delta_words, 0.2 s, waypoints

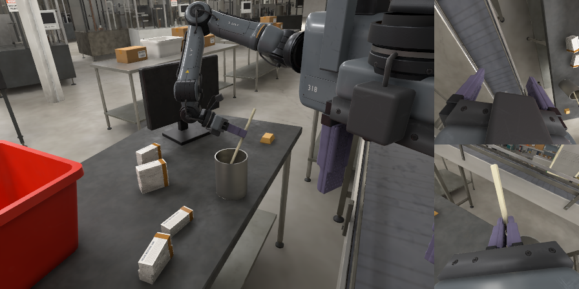R 80 443 967, 91 42 -6, 9 -33 -94, 10. L 139 168 203, 0 100 0, -50 0 86, 94. Camera 658, -1 45 89, 100 3 0

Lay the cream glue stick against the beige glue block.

R right 5 up 17 away 2 tipaway 0 close 9 L right 0 tipaway 0
